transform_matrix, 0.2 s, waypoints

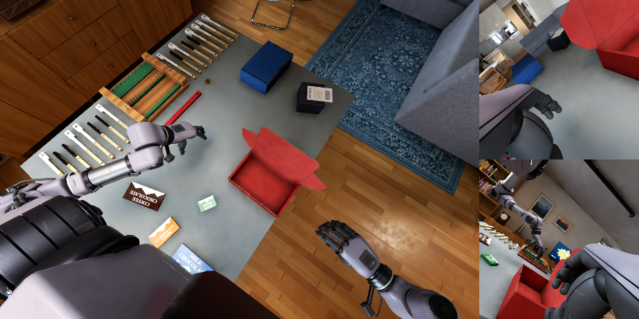R 302 -214 922, 16 62 -77, 19 74 64, 26, tips 15 26 125, 22 67 125, 5 67 125, -13 68 121, -33 69 109. L 341 342 857, 0 -1 -100, -97 24 0, 92, tips 15 7 125, 25 -101 126, 5 -101 126, -11 -40 66, -27 -37 59. Base. Camera 204 28 1523, 26 17 -95, 55 -84 0
right matrix: -0.969 0.190 0.159 0.302 0.248 0.744 0.621 -0.214 0.000 0.641 -0.768 0.922; gripper: 0.026; thumb: 0.015 0.026 0.125; index: 0.022 0.067 0.125; middle: 0.005 0.067 0.125; ring: -0.013 0.068 0.121; little: -0.033 0.069 0.109
left matrix: -0.238 -0.971 -0.001 0.341 -0.971 0.238 -0.006 0.342 0.006 -0.001 -1.000 0.857; gripper: 0.092; thumb: 0.015 0.007 0.125; index: 0.025 -0.101 0.126; middle: 0.005 -0.101 0.126; ring: -0.011 -0.040 0.066; little: -0.027 -0.037 0.059
base: 0.000 0.000 0.000

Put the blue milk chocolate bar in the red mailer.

right matrix: -0.969 0.191 0.159 0.302 0.248 0.744 0.620 -0.215 0.000 0.640 -0.768 0.922; index: 0.022 0.068 0.125; middle: 0.005 0.068 0.125; little: -0.032 0.069 0.110
left matrix: -0.238 -0.971 -0.001 0.341 -0.971 0.238 -0.006 0.342 0.006 0.000 -1.000 0.857; ring: -0.011 -0.040 0.065
base: -0.007 -0.007 0.005
